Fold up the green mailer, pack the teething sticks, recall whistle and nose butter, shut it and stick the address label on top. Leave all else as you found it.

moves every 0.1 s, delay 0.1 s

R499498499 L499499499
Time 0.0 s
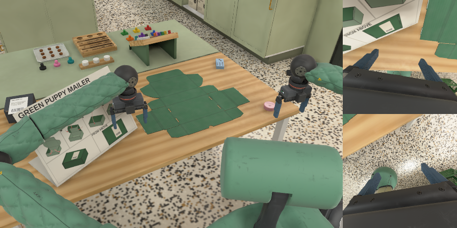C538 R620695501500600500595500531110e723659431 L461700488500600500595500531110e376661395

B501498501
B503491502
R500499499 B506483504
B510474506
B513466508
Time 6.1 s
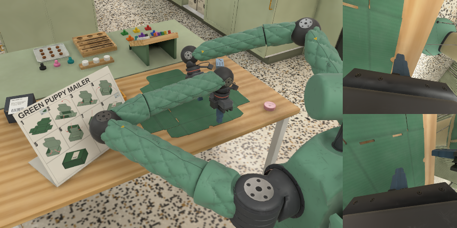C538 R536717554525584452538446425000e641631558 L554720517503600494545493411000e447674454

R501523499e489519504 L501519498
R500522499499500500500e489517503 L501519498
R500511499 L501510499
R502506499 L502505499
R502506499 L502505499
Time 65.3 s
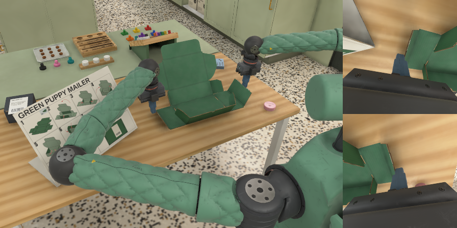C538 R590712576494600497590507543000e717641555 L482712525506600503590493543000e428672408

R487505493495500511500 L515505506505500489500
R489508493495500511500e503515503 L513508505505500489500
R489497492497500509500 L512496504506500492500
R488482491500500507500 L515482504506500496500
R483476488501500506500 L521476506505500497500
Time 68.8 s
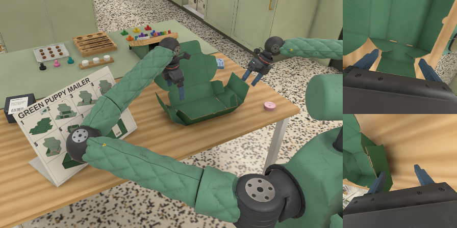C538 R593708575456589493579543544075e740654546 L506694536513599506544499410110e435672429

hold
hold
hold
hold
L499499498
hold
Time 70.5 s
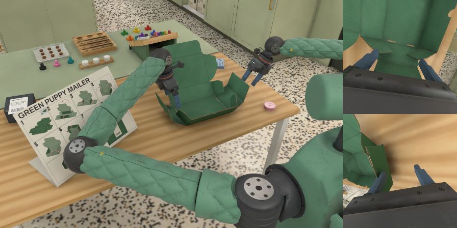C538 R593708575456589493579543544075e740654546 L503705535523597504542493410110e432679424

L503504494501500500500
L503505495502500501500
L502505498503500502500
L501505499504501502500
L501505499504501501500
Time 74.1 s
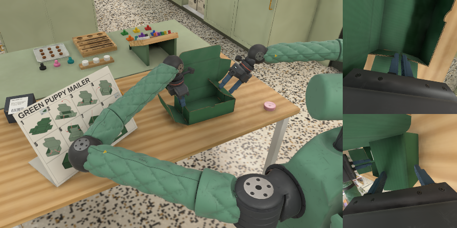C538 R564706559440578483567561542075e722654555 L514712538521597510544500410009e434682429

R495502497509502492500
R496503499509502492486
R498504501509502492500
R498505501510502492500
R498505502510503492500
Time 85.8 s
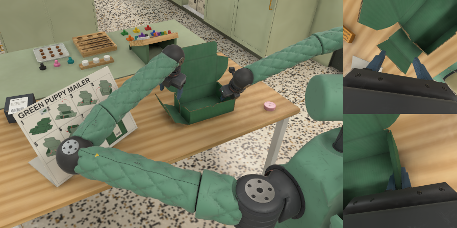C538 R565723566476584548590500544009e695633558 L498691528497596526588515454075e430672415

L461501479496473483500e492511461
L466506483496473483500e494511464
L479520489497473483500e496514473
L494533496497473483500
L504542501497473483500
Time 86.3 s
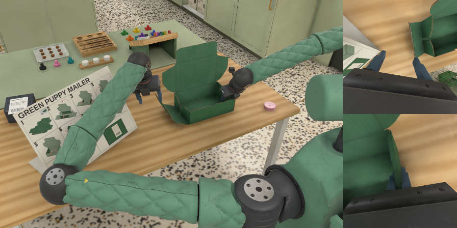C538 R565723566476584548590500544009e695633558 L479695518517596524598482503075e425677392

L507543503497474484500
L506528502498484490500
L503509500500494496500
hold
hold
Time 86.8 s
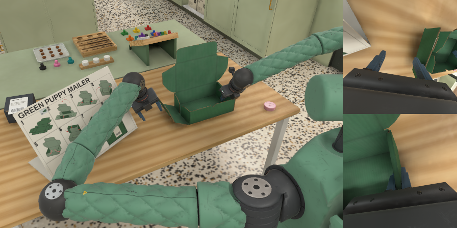C538 R565723566476584548590500544009e695633558 L481712519528592528585463536075e425684386

hold
hold
L502498501
hold
hold
hold
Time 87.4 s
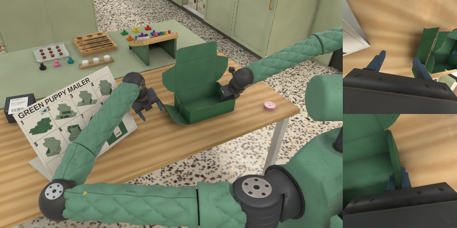C538 R565723566476584548590500544009e695633558 L481712519528592529585462536075e425684386

L506496502
L512492505
L522484510502501495500
L531478514505502490500e502501518
L537480518506502488500e502504520
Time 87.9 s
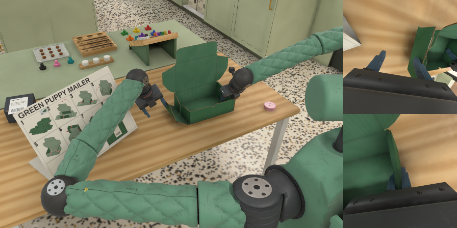C538 R565723566476584548590500544009e695633558 L487707522533590530584458535075e425684390

L542484520507502487500e503507522
L543493520506501489500
L543498520504501492500
L542506519502501495500
L538509517
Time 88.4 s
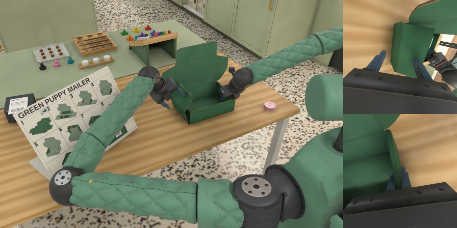C538 R565723566476584548590500544009e695633559 L509703533549579537575440528074e427687401

L522507509
L509502503
hold
hold
L506500502500499505486
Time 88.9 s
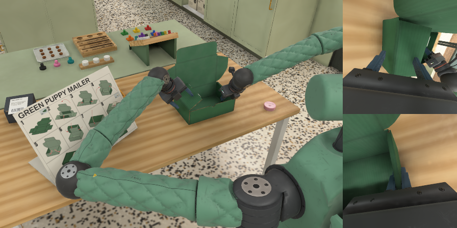C538 R565723566476584548590500544009e695633559 L516706537550578537574439527075e429690409

L511501504500499510485
L509503505500498512500
L503504503499498512489
L501504502499498512500e504488516
L501504503500497512500
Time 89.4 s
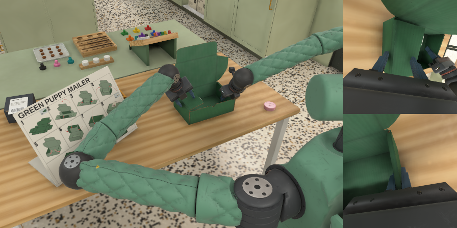C538 R565723566476584548590500544009e695633559 L519708538535586538583453530059e430686415

L500505503500497512500
L500505503500497512497
L499505503501497512500
L499505503502497512494
L498508503503497512500
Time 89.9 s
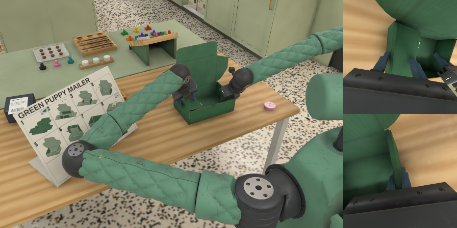C538 R565723566476584548590500544009e695633559 L518710540514591540589471534052e432681422

L498511504505496513490
L496513504507496513500
R500505500 L497514504508497512490
L495512502507496511490
L496511501506496510500
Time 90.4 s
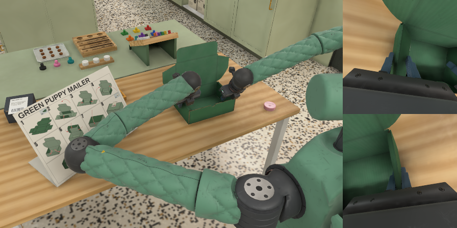C538 R565723566477584549590499543009e694633559 L515715541490587549592489538032e433679425

L495510499501496512500e504497512
L497508497497496513497
L498505497496497513500
L497502498496498511500
L498501498497499507500
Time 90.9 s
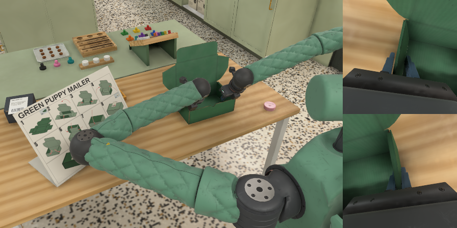C538 R565723566477584548590500544009e695633558 L513720541469582547590509544029e435677432

hold
L499501499499500501500
L499500499499500500471
L499500499
hold
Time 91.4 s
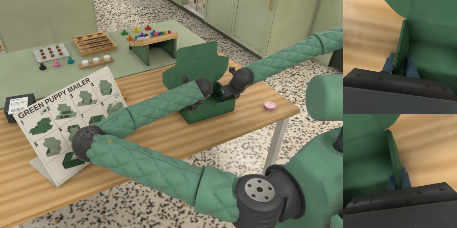C538 R565723566476584548590500544009e695633558 L513720541465582545589514544029e437676435

hold
hold
hold
L501501500500499501500
L501501500501499499500
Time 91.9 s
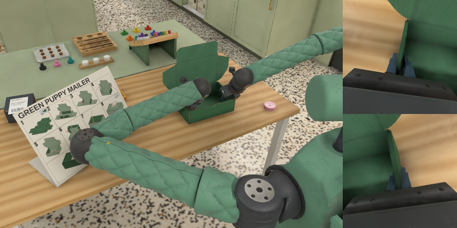C538 R565723566477584549590500544009e695633558 L512720540468583546590511543016e436676433

L501501500501499498500
L501500500502498497500
L501500500502498497500
L500500500502499498500
L500499500502499498500
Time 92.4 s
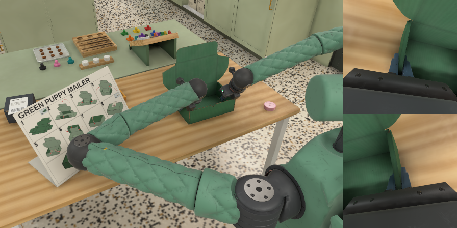C538 R565723566477584549590500544009e695633558 L512720540475583550590501544009e434679428

hold
hold
hold
L501505500501499500506
L501510500500499500500
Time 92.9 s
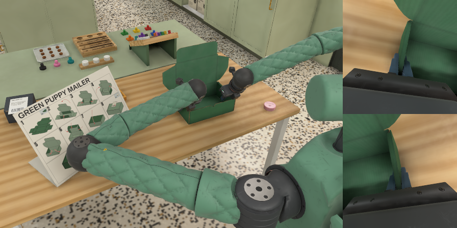C538 R565723566476584549590500544009e695633558 L512720540476583550590500544009e434680427

L500514500e501505502
L500517500500500501506e500507501
L500518500
L500518500
L500517501
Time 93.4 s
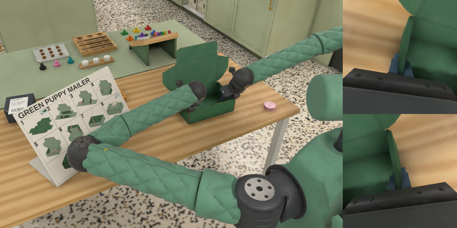C538 R565723566476584548590500544009e694633559 L512723540476584549590500544010e434680428

hold
L500509502503499501500
L500505502
hold
L499504502
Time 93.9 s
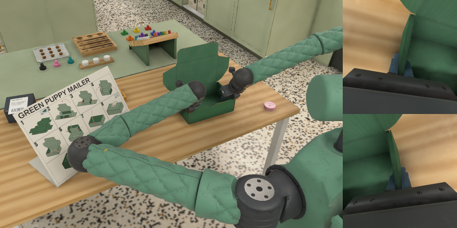C538 R565723566477584549590500544009e694633559 L513723540477585548590500544010e434681428

hold
hold
R500505500502499501527 L500504502504499502526
hold
hold
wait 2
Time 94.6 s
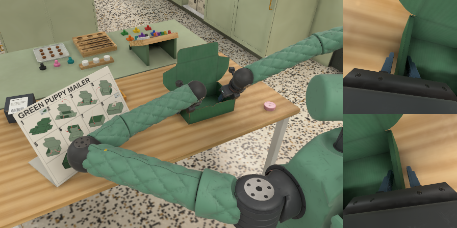C538 R565723566476584548590500544036e695633559 L512723540476584549590500544036e434681428

hold
R502507502504502499500 L498508501501498504500
R504511503506506495500 L495512501499496508500
R503513503506506494500 L495514502498495509500
R501513502505504497500
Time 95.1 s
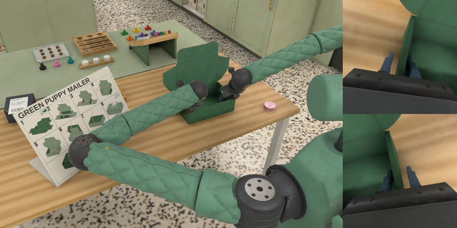C538 R566723566482584551591495541036e692632559 L511723539471584546589506546036e434680429

R498507501504502500500 L500508505502498502500
R497497501503500503500 L501498506504500500500
R497480497500499503500 L503482502502501497500e499492499
R501461490494499501500 L507463494496501494500
R506444483489499499500e515477488 L510447485492502492500
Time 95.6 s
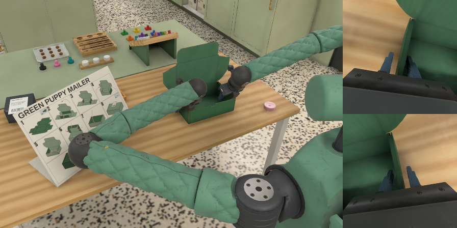C538 R565720566481586547591497542036e693631558 L512720541475586545589503545036e435679430

R510441481487499497500e513477488 L510444482490501492500
R518450490487501496500e516486490 L500451481488500493500
R531467504489503496500e526498492 L483464480487500494500
R542483517492505497512e536508492 L467478479488500494491
R548495524496507498500e541516493 L457491477490500495500
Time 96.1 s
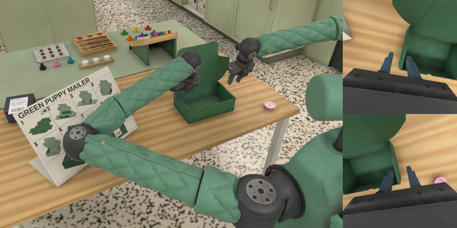C538 R575696563487595528591501541036e705622551 L510696531487595527590500543036e434667427

R550503528497508499524e540519493 L451501478491500496483
R547505531498508499500e535518493 L449503483492500498500
R534505538498508499512e520514497 L450504494492500500491
R514505547498508499500e497511506 L452504510492501502500
R495504552498507499512e478505513 L455504524492501504491
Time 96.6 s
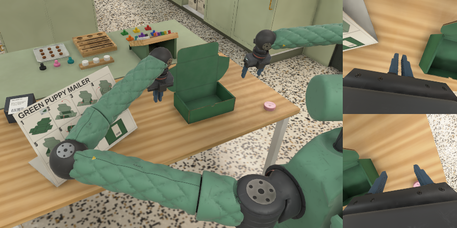C538 R597697580492597525596501527073e726630546 L484696524492599511590503543009e429668410

R485504553499507499500e467502516 L458504532492501505500
R481502552499507500500e463501516 L460504535492501507500
R480501550499507500500e459503517 L462504535493502510500
R480500551499507500500e456505517 L462507536492503514500e517485542
R480501550499507500500e454507517 L463510536491503518500e521475545
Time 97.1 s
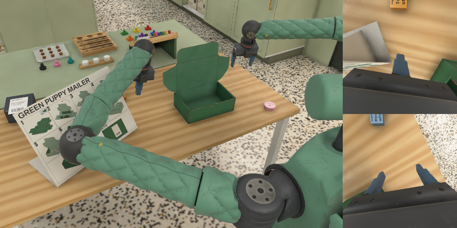C538 R589699609496598522599501515085e712630553 L461700541480598497590519539000e432666422

R480501551499507500500e452509516 L464513537490503521500e526469549
R480502551499507500500e449511516 L465514537490504522500e529477552
R479501552499507500500e446513515 L466515538490503523500e531491554
R479501551500507500500e443515514 L468517538491502523500e532502556
R478501551500507500500e439518513 L472517537493501522500e534507554
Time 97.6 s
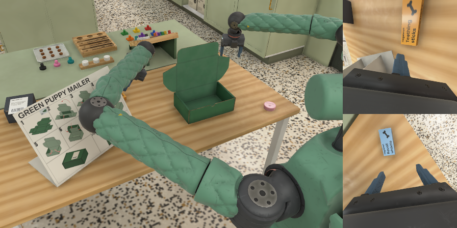C538 R578701637499598518600501502085e690633560 L442708561447582481578557527000e444654444

R479501551499507500500 L477516533495501519500e532511549
R483500538499505500500 L485510523497501514500
R491499517 L494503510499501508500
hold
L502496499
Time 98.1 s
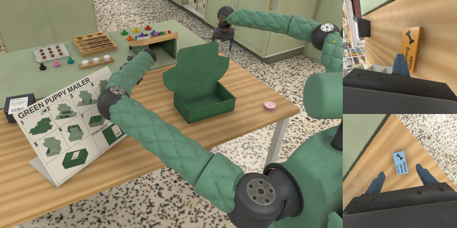C538 R571703656501599516600500493085e668639563 L433715573429565475562576521000e455655461

R500498498501500500500
L500505501
L500514500
L500517499
L500514499
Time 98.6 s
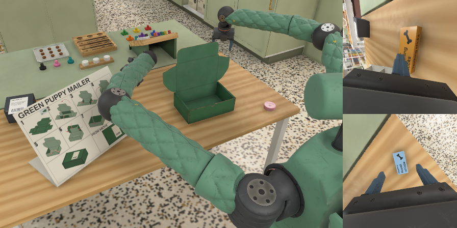C538 R571702656501599517600500493085e667639563 L433718573428565476562576521000e455657462

L503509497501501498500
L508504494501501495500
L513505489502500491500
L520505485504500486500e490508488
L524506481506500482500e486508483
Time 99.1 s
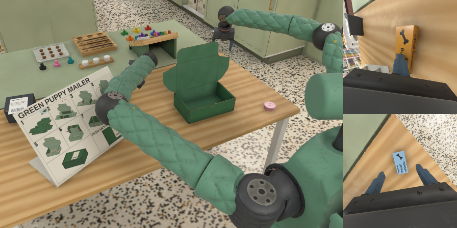C538 R571702655501599517600500493085e667639563 L437720571434572478568570523000e453659460

L528506478506500480500
L528506478506500480500
L528506479506500480500
L529506478506499480500
L529506478506499480500
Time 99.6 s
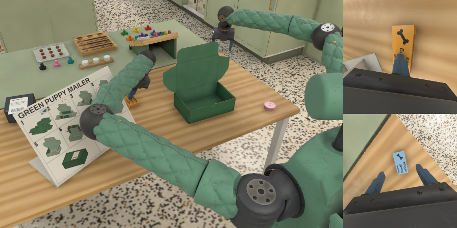C538 R571702655501599517600500493085e667639563 L451721561461591488587540529000e443662445

L528506479505500481500e488517480
L524506482504500483500e491514484
L520506486504500486500
L513505490502500491500
L508499494501500495500
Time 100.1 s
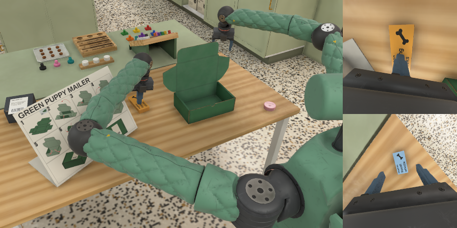C538 R570702655501599517600500493085e667639563 L463722553489599497594512532000e436667432

L505488496501500497500
L502477499502498498540
L501471501504495499540
L501471502506492500540
L500473504508490500540e501493501
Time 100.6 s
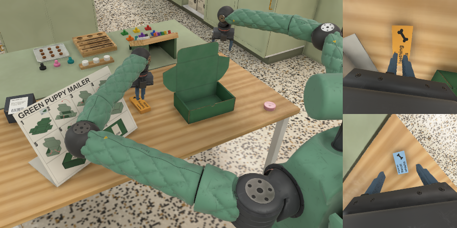C538 R570702655501599517600500493085e667639563 L464713552493600501593506537025e435666429

L499475505509488500540
L499476505510487501540
L499481503508491501500
L500489502504496500500
L501496500
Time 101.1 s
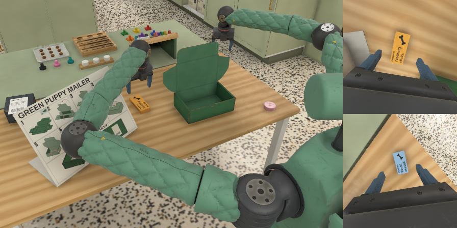C538 R570702655501599517600500493085e667639563 L463702554491598515584500554095e434663425

hold
hold
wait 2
L502498498
hold
hold
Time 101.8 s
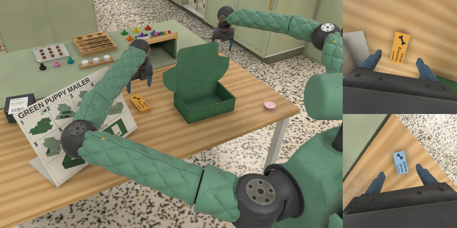C538 R570702655501599517600500493085e667639563 L463702554491599515584500554095e434662425

hold
L500517500500500500492
L500535501500501500482e501516507
L499545501
L499541501
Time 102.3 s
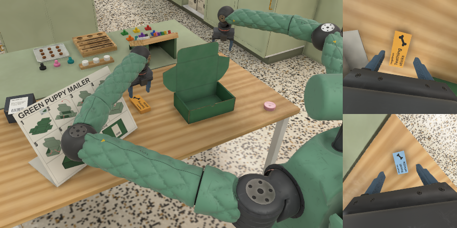C538 R570702655501599517600500493085e667639563 L463712555491599514585500553076e433665425

L500535500
R502498499 L501524499
L501513499
L501503499
hold
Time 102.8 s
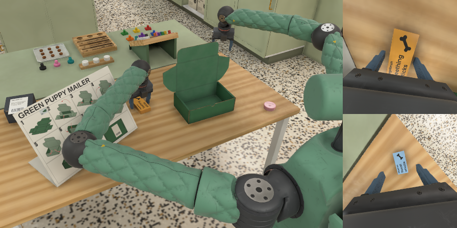C538 R570702655501599517600500493085e668639563 L462726555491599514585500553077e433673425

L501498500500500501460
L501498500500500501460
L501498500500500500460
L501498499500500500460
L501498499500500500490
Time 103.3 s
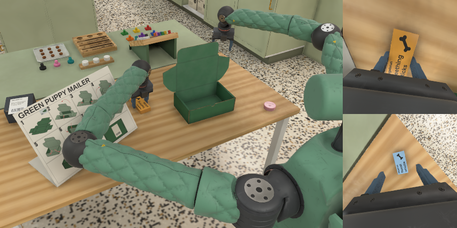C538 R570702655501599517600500493085e667639563 L462726555491599514585500553054e433673425

L501498499500500500490
L501495499500500500490
L501482499e503494507
L501467500e503487506
L502459500
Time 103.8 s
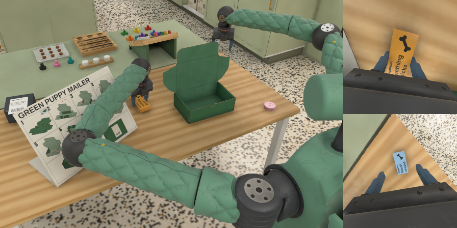C538 R570702655501599517600500493085e667639563 L462722555491598515585500553054e433671425

L502460499
L501476499
hold
L501498500
hold
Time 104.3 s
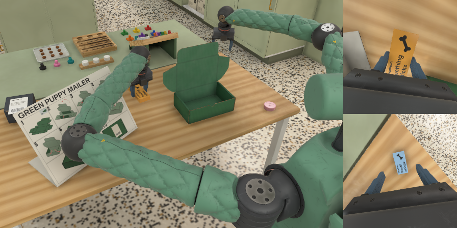C538 R570702655501599517600500493085e667639563 L462710555491599514585500553054e433666425

L502495497
L507480488501501500500
L513466478501502500500e498489491
L519466466500502500500e496490485
L523477459e494495479
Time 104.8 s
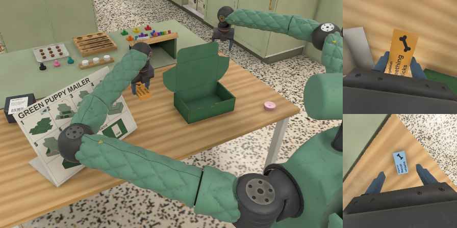C538 R570702655501599517600500493085e668639563 L466701549491598516586500552054e432663421

L525490455499502500500e493500476
L526497456e494504479
L530499458499502499500e495505482
L535499465499502499500e498501491
L542498486500502500500
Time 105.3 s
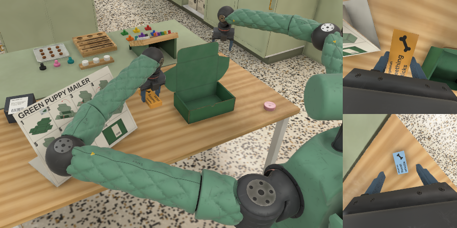C538 R570702655501599517600500493085e667639563 L480697527491598516587500549054e429661407

L547499508500502500500
L549500522499502500500
L548500526499502500500e516496551
L546499526500502500500e517495548
L546497526e519496548
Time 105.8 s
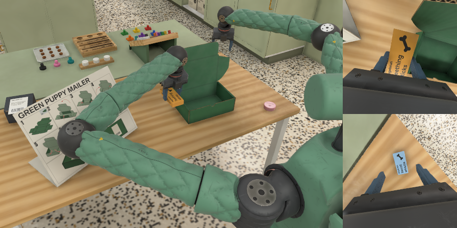C538 R570703656501599517600500493085e667640563 L504698533492599515589501546054e433659422

L546498525501502500500e521499548
L544503525e522501546
L534518520e518509537
L524534513500501499500e511520526
L512545506e505525515
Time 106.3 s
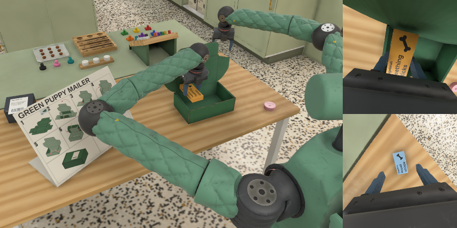C538 R571702656501599517600500493085e667639563 L525703546492598515590501544054e443657444

L503547501
L499541498501500500500
L499533498501500500515
L500516499
L500505499
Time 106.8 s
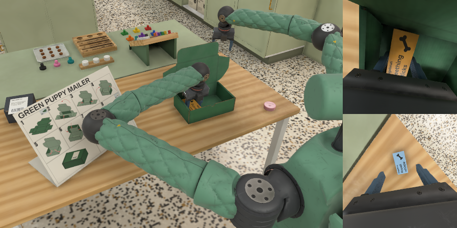C538 R571702655501599517600500493085e667639563 L527725547493598516590500543056e443668447

hold
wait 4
L500498499
L499498499
hold
hold
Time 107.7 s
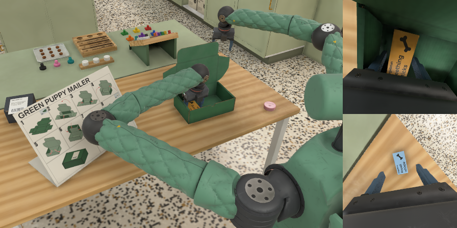C538 R571702656501599517600500493085e667639563 L526725547493598516590500543069e443669447

hold
R500516500500500500491 L501476499
R501535500500500500482 L501452499e504478503
R501545500 L500440499
R501539500501500500500 L497445496500501500500
R500534498 L485453487501505497500
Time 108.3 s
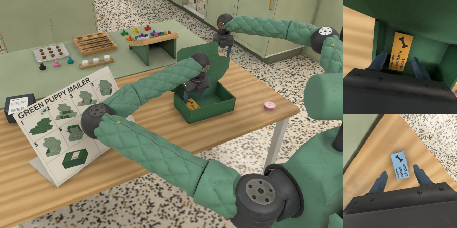C538 R571714656501599517600500493067e667645565 L526710547493598516590500543069e444661446

R500524498500500500460 L473464478503508494497
R499512498500500500460 L463475472504510492500e476508452
R499502498501500500460 L458480470504511491497e475512445
R500501499500500500490 L456482474504512490500e478516446
R500502499500500500490 L456481481504512490500e483517453
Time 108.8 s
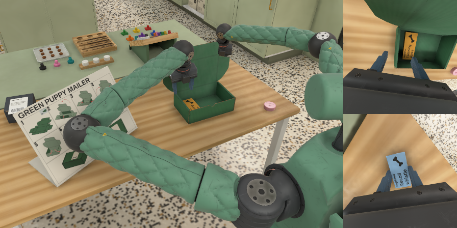C538 R571725656501598518600500493043e668650566 L511692536506597522595488529063e434660425

R501501500500500500490 L454479491504513490500e488515463
R501499500 L455479501505513490495
R502485500e490497499 L459484519505513490500
R501469500 L468492534505513490500
R501458500 L475498545505513491500
